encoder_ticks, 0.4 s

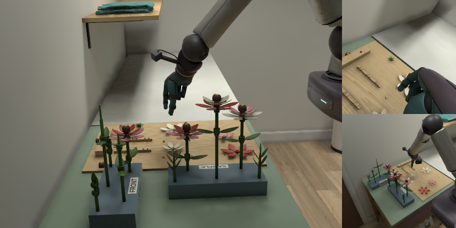R joints -16 40 -19 103 -46 28 122, 582 -77 145, 20 9 -98, 25 -97 -4, 34, tips 15 13 124, 15 80 125, 7 43 74, -10 40 66, -21 39 59. Torso joints 712. Base. Camera 572 1075 532, 0 -94 -33, -100 1 -4
1868,2503,1835,3217,1528,2368,3439,34,15,13,124,15,80,125,7,43,74,-10,40,66,-21,39,59,712,0,0,2048

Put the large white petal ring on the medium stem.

2008,2636,1840,3107,1589,2428,3399,33,15,13,124,15,81,126,7,43,74,-10,40,66,-21,39,59,711,0,0,2048
